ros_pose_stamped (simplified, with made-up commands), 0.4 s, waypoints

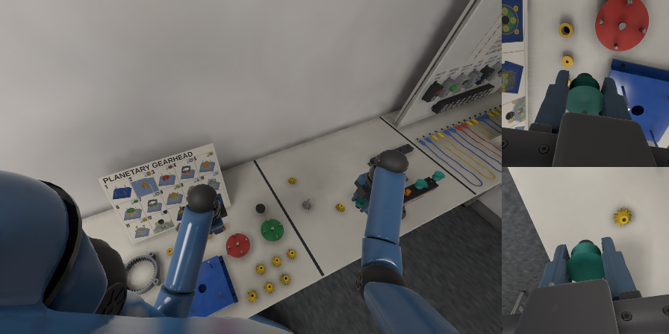R 600 -215 202, 0 0 -100, 77 64 0, 36. L 370 238 185, 13 2 -99, -73 -67 -11, 36. Base. Camera 101 24 908, 59 20 -78, 32 -95 0
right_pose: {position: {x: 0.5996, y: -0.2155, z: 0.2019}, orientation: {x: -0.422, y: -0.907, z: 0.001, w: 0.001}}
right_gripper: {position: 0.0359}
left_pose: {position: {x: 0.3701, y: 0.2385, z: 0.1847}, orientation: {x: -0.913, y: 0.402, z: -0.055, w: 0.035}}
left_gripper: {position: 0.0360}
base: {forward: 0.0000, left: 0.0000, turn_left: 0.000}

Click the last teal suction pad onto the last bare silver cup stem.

right_pose: {position: {x: 0.6000, y: -0.2154, z: 0.2018}, orientation: {x: -0.422, y: -0.907, z: 0.001, w: 0.001}}
right_gripper: {position: 0.0249}
left_pose: {position: {x: 0.4330, y: 0.1027, z: 0.1816}, orientation: {x: -0.914, y: 0.404, z: -0.047, w: 0.006}}
left_gripper: {position: 0.0249}
base: {forward: -0.0001, left: 0.0001, turn_left: 0.000}
